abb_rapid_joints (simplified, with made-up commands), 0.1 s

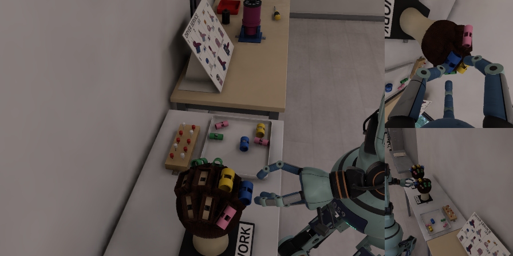R joints -34 -7 142 -93 68 140, 387 -1 217, 71 -59 -37, 30 -23 93, 44, tips 0 -8 147, 36 21 147, -36 20 147. Torso joints 152. Base. Camera 738 389 867, -31 -69 -65, -89 46 -5
MoveAbsJ [-34.2,-7.0,141.8,-93.3,67.9,140.0], v10, fine, tool0;
g_MoveTo 43.9;
Set_thumb [0.0,-7.7,146.7];
Set_index [35.8,20.5,147.1];
Set_middle [-35.5,20.1,146.8];
Set_torso [151.6];
Set_base [0.0,0.0,0.0];

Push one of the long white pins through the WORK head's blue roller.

MoveAbsJ [-35.1,-8.0,141.8,-92.1,68.2,139.2], v50, fine, tool0;
g_MoveTo 37.3;
Set_thumb [0.0,-18.7,146.7];
Set_index [24.8,14.5,147.1];
Set_middle [-24.5,14.1,146.8];
